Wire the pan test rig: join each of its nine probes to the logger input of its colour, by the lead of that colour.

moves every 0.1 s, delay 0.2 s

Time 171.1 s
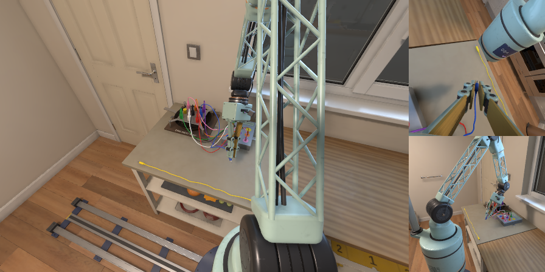C545 R535662386488584448427456447010e542485382

R501492526521494517500
R501494522521495515500
R501495519521496512500
R501497516520496510500
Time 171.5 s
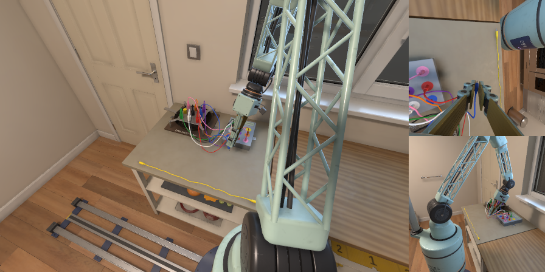C545 R536658398468590471447458427010e553477371

R500497514519496509500
R500498513519496508500
R501499513518497507500
R502500515517497507500
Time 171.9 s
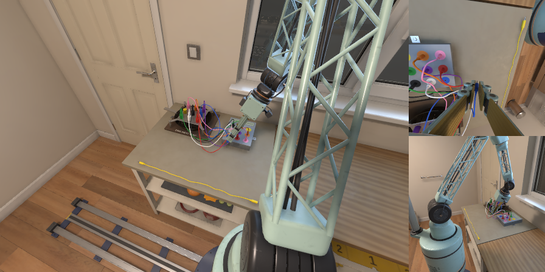C545 R536656405456590494458474413010e561472364

R503501520516497506500
R505502523515498505500
R507504524510499504500
R507505522505500502500
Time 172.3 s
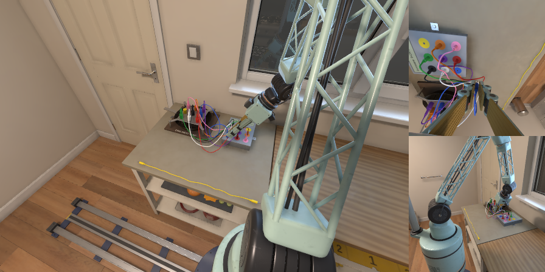C545 R537656413449585514464493407010e568473362

R504504514502500501500
hold
hold
hold
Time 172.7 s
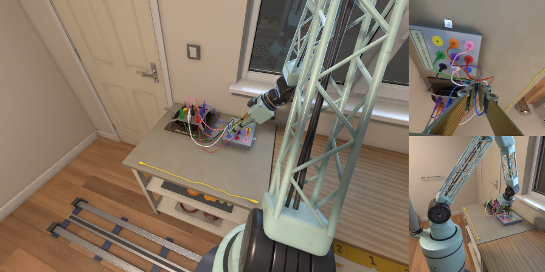C545 R540657420446582518465498406010e572477366

hold
hold
hold
hold
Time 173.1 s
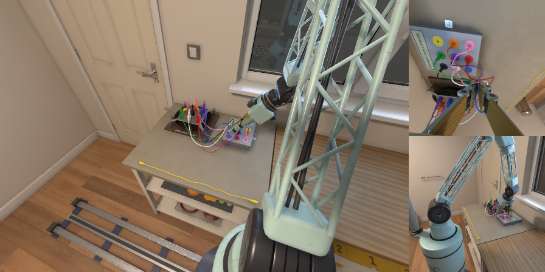C545 R540657420446582519465499406010e572476366

hold
hold
hold
hold
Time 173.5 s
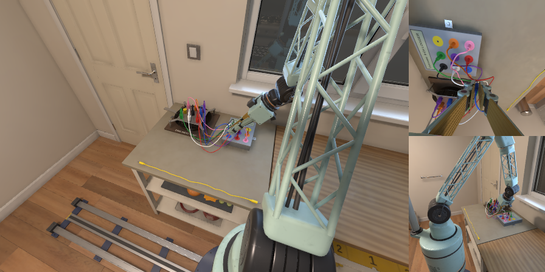C545 R540657420446582519465499406010e572476366

hold
R500511502
R501522504
R502528506
R503525506
R505516510
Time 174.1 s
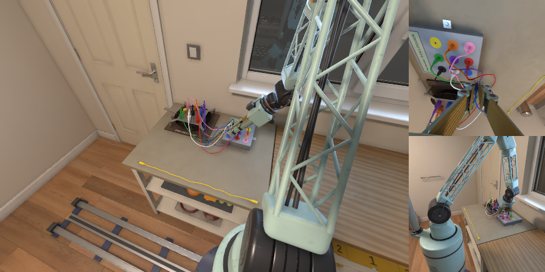C545 R540663421446582519465498406010e573480370

R506507514
R506501516
R505501516
R504500510
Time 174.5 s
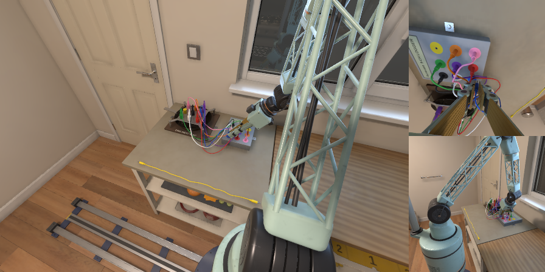C545 R542669426446582519465498406010e576487377

hold
hold
hold
R500501500
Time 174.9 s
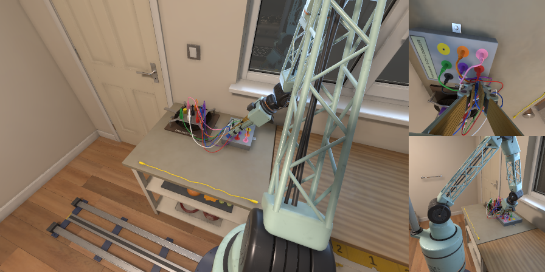C545 R543669429446582519465499406010e577488378

R500503501
R500505501
R500506500
R500506500
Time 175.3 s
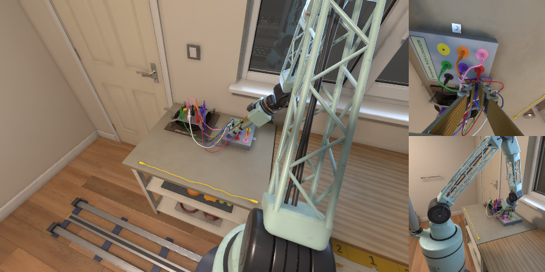C545 R543670429446582519465499406010e577488378

R500507500
R500507500
hold
hold
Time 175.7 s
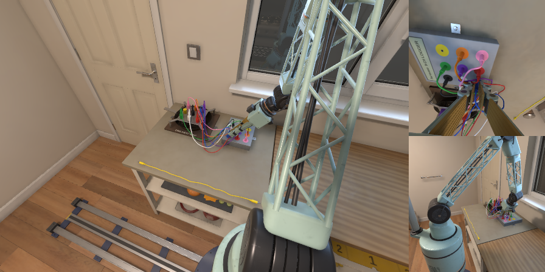C545 R543672429446582519465499406010e578490380

hold
R500503500500500499510
R500501500500501499506
R500497500
R500493500
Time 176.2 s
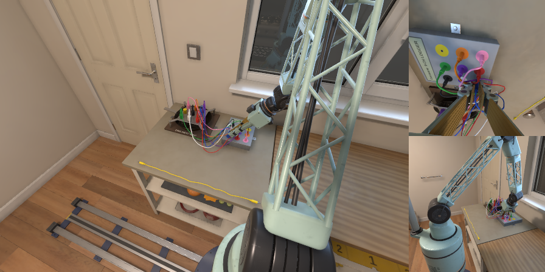C545 R543672429446582519465499406010e578490380

R500491500
R500493500
R500496500
hold
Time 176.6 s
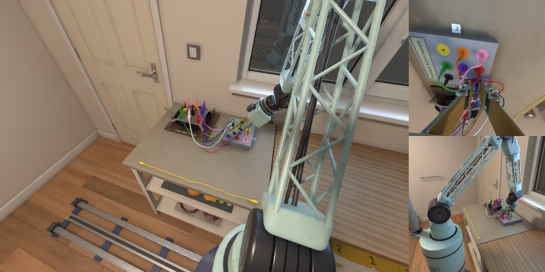C545 R543670429447582520464499407017e577488378

hold
R500500500500500500483
hold
hold
hold
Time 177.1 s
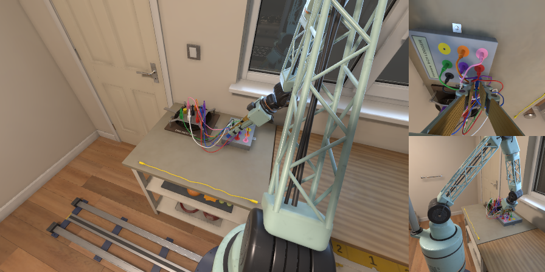C545 R543669429447582520464499407017e576487377

hold
hold
hold
R500502500
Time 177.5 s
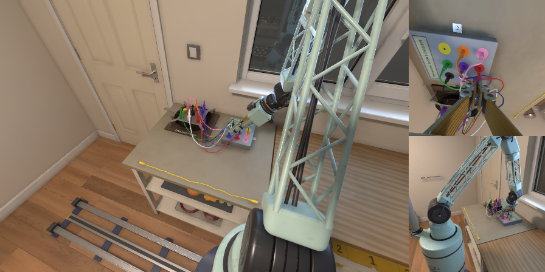C545 R543668429447582520464499407002e576487377

R500505500
R500508500
R500512500
R500514500
R499514501
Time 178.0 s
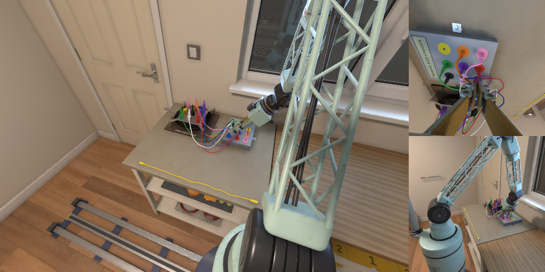C545 R543669430446582520464499407002e577488378

R499512500499500498500
R498511501
R498507501
R498503501
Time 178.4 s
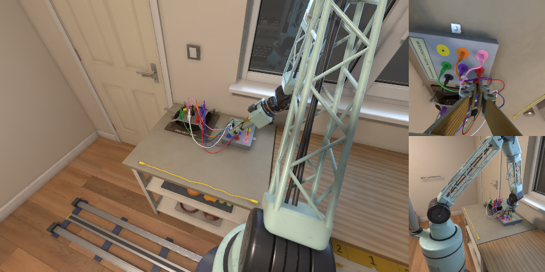C545 R544670429444581521464499407002e579490379

R498502501
hold
hold
R499503501500500500511
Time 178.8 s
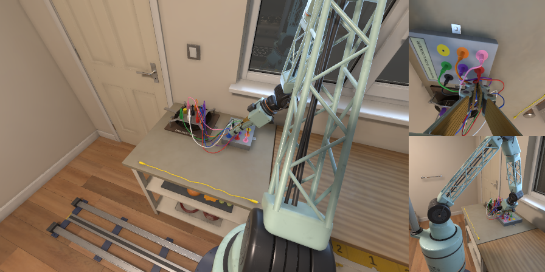C545 R544670429446582520464499407002e577488379

hold
hold
hold
hold
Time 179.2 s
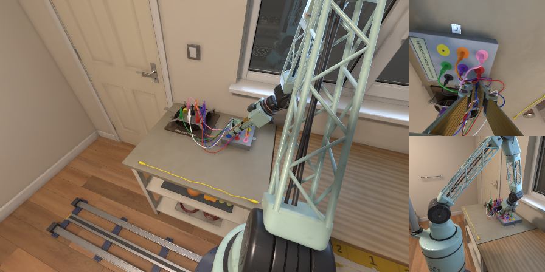C545 R544671429446582520465499406014e577489379

R500502500
R500504500
R500505500
R500504500
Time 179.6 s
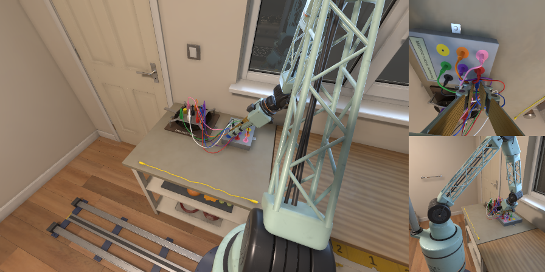C545 R543671429446582520464499407017e577489379

R500503500
hold
hold
R500501499500500500483
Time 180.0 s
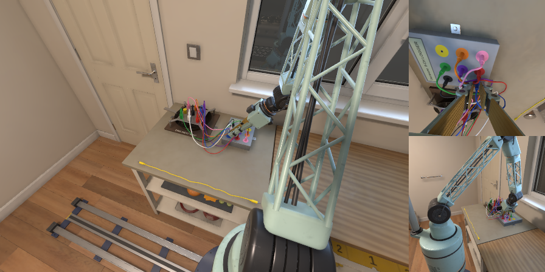C545 R543672429446582520464499407017e577490380

hold
hold
hold
hold
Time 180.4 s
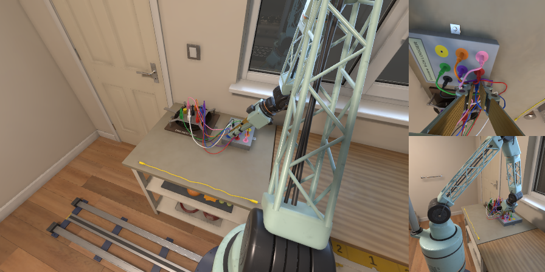C545 R544673429447582520464499407014e577490380

hold
hold
R500503500
R500506500
R500509500
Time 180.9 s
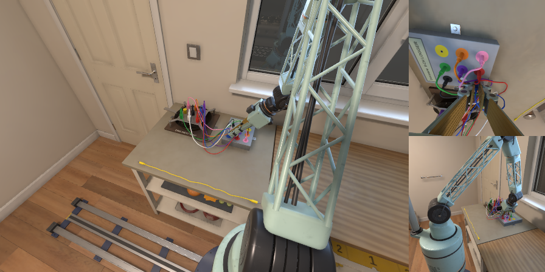C545 R543673429446582519465499406010e577490380

R500511500
hold
R499510500
R499504500
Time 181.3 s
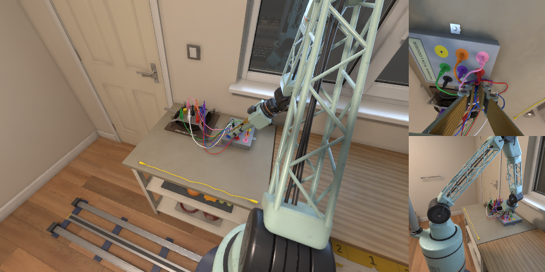C545 R544673430445581520465499406011e579491381

R499499500
R499498500
R499498500
hold
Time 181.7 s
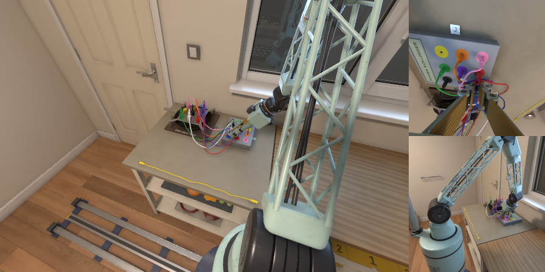C545 R544673429447582519465499406010e578491381

hold
hold
R500498500500500501510
R500498500500500501509
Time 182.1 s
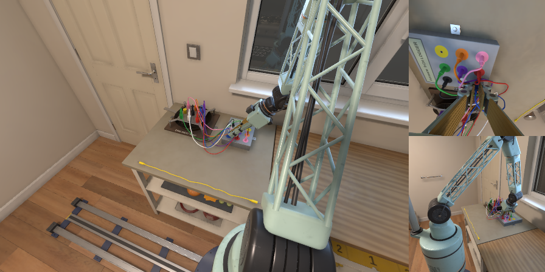C545 R543673429447583519465499406010e577490380

hold
hold
R501499500
R503487499
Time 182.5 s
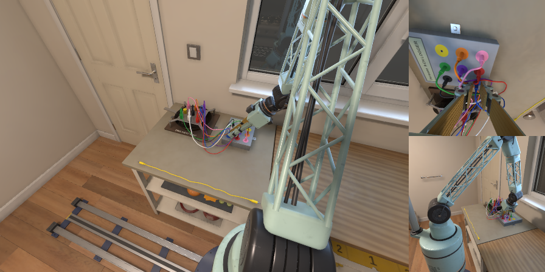C545 R543672429447582519465499406021e577490380

R506472497
R509457492498500498500
R509452486495499496500
R504463478490497493500
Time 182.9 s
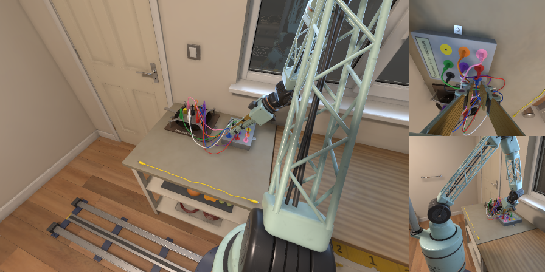C545 R545664428447582519464499407020e577486376

R500480471485495490500
R497494468481494488500
R496499465480494486500
R495504462479494484500
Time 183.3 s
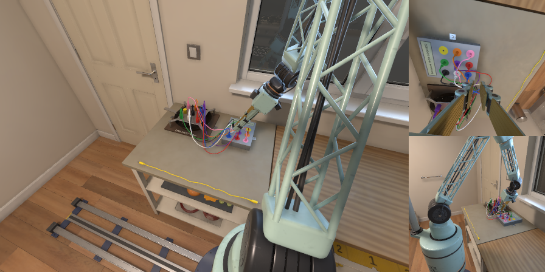C545 R547651418456590504467488406020e569472361

R494506456478493482500
R494510453480493479500
R493514450483493477500
R492516449486493476500
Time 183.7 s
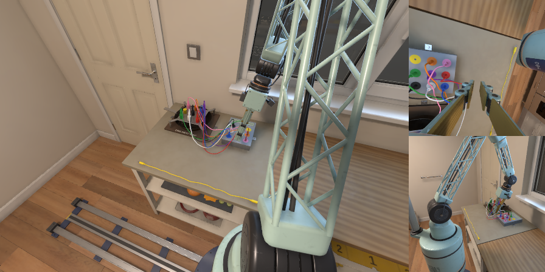C545 R545652400478594475470469410020e556470362

R493517452490494476500
R493518454493494477500
R493519456495494478500
R493520458496494479500
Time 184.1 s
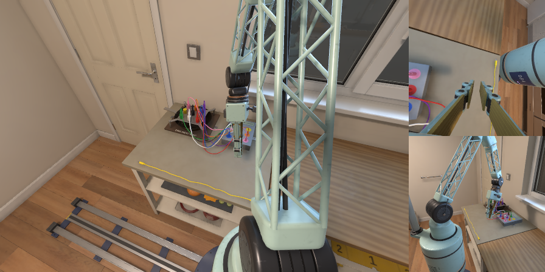C545 R542659379512590459465465413020e537473367

R494519460497494479500
R494519462499494480500
R494520463499494481500
R495519465499495483500
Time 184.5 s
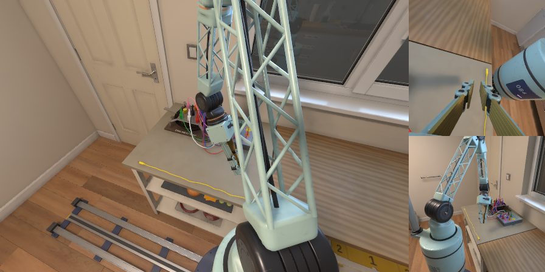C545 R539667362543580458463473411020e513482375

R496517471500496486500
R497511479500497490500
R498505490
R500501498
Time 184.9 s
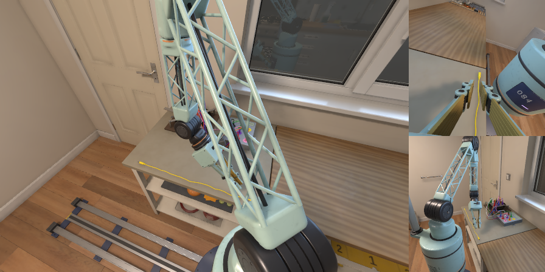C545 R537675348564567462464483408020e485498382

hold
hold
R510504495502504497500
R521507489504508493500
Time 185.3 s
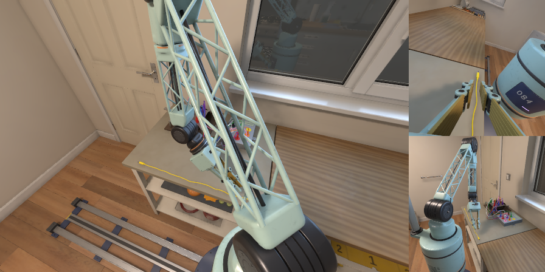C545 R537676346565566463465483408020e479502382

R530511485505511490500
R532512483506511489500
R525512487505508491500
R516511491503505495500
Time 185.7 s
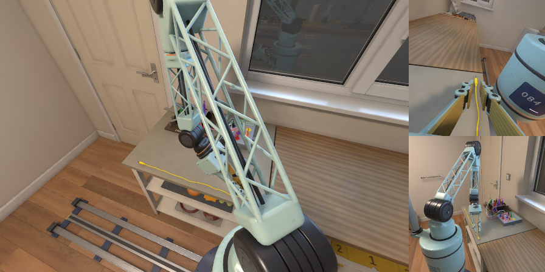C545 R547679341567561458452493413020e483509390

R509511494501502497500
R507511496
hold
R501502499
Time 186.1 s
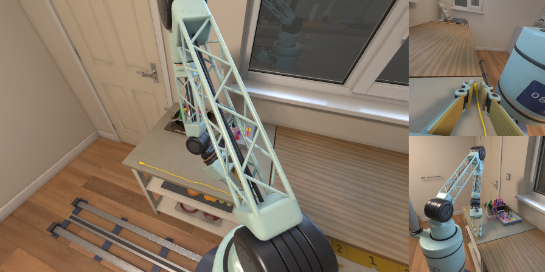C545 R554684338569557455445500416020e486520399

hold
R500500500501500500480
hold
hold
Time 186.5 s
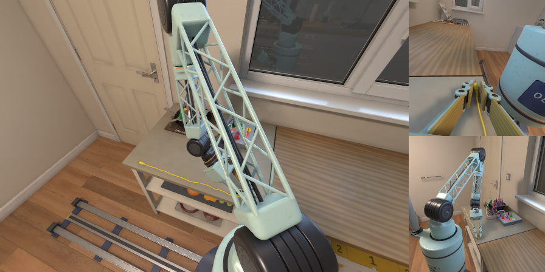C545 R554685337569557455446500416020e485522400

hold
hold
hold
hold
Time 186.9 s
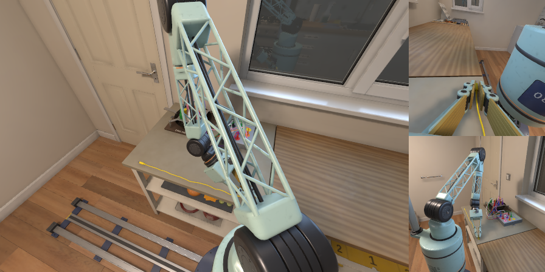C545 R554685337569557456446500416010e485522400

hold
R503488507501500503500
R506476514502500506500
R508470518502501508500
R508469521502500508500
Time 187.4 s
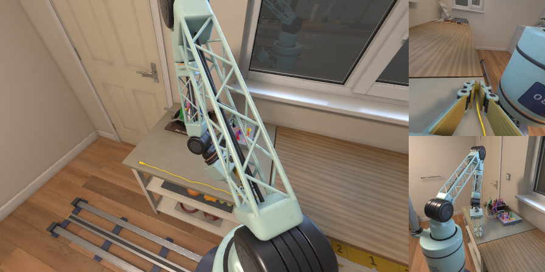C545 R555682339567559456446500416010e488519399

R509469523502500508500
R508471528503500510500
R507474535502500512500
R507476538502501514500
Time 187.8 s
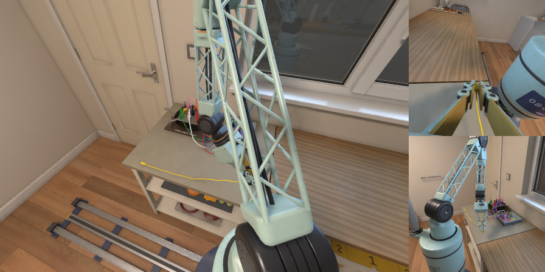C545 R558669348557570458445495417010e507494386

R507478544502502517500
R507479549503502519500
R508480553503501520500
R508481554504501521500
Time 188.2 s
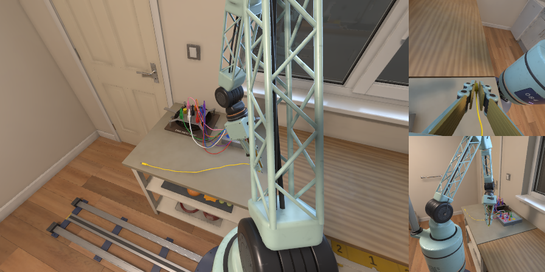C545 R561658366538583459446484418010e529476371

R509483556506502522500
R510485558508502523500
R511489562511501524500
R511492564513501525500
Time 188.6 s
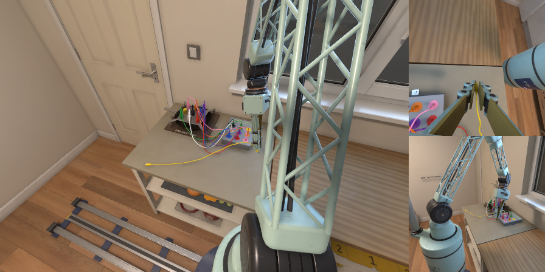C545 R565650389509592463451472418010e548470362

R512497565517502526500
R513502565520502526500
R514505564522503525500
R514508564522504524500
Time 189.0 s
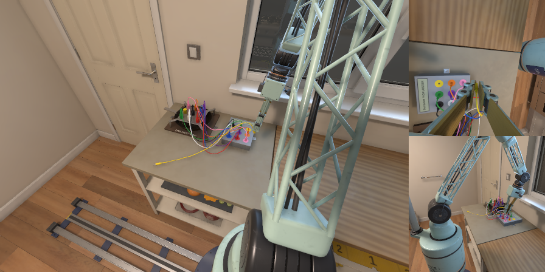C545 R570646416475595480461471413010e566473363

R512515552519504520500
R508524536515503514500
R504531520510503508500
R502534509505502503500
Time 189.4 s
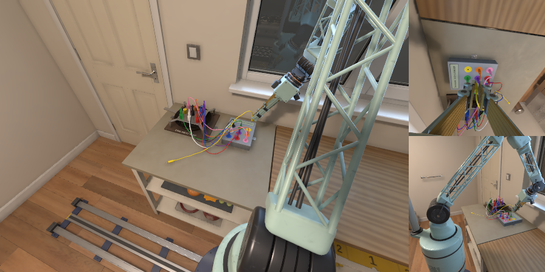C545 R575651440447585503466482408010e586485371

R500534502502501501500
R498530500
R499519500
hold
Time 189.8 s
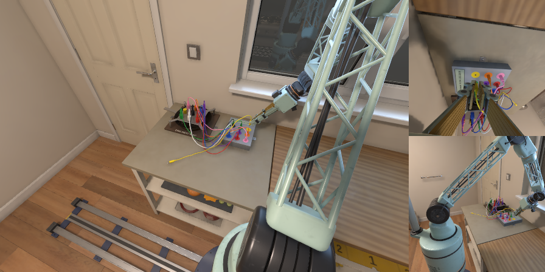C545 R576665444442581509466486407010e595496378

R500500499
hold
hold
R500503500
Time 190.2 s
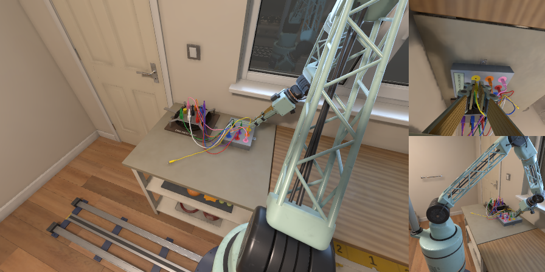C545 R576668444443581510465487407010e596499380

R499505500
R499506500
R500505500
R500504500
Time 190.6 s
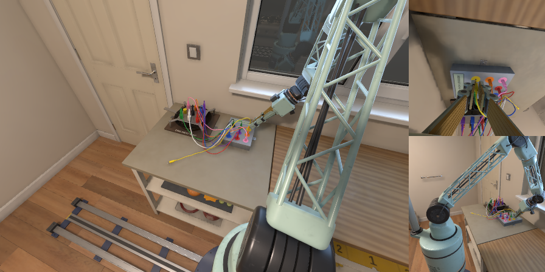C545 R575669444442581510465486407010e596499381

R500504500
R500504500
hold
hold
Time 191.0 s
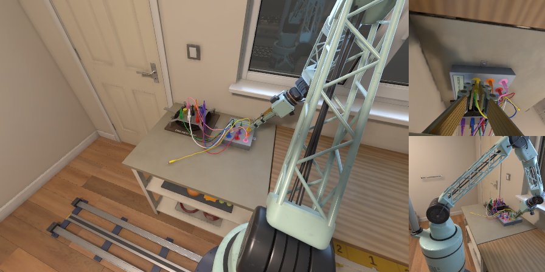C545 R576671444442581510465487407010e597501382

R499504499
R500508499
R500509499
R499509499
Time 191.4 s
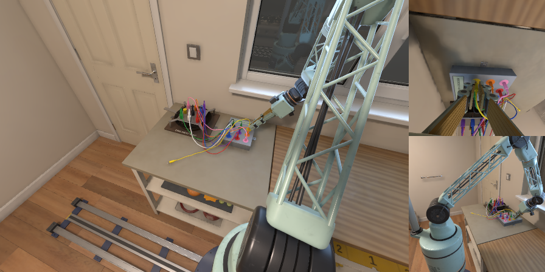C545 R576672444443581510465487407010e597501382

R499510500
R499509500
R499510500
R499509500
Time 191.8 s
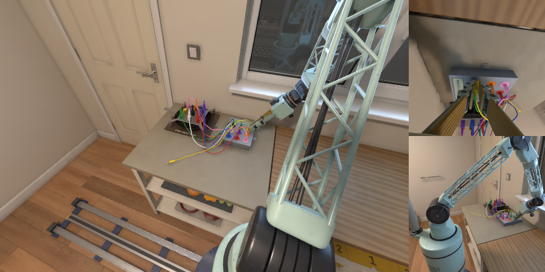C545 R576674444441580511465487407010e598503384

R498505500
R498500500
hold
R499500500
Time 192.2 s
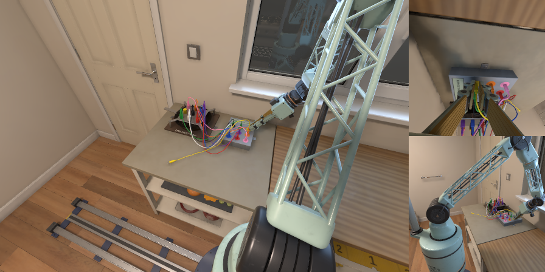C545 R576674444442581510465487407010e598503383

hold
hold
R499500499500500500510
R499500499500500500509
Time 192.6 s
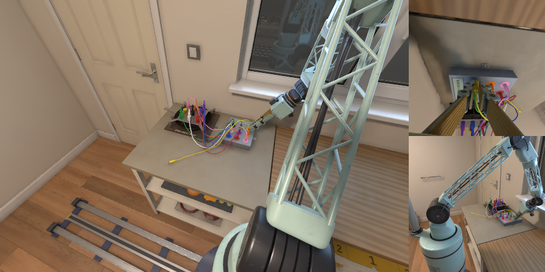C545 R576674444443581510465487407010e597502383

hold
hold
hold
hold
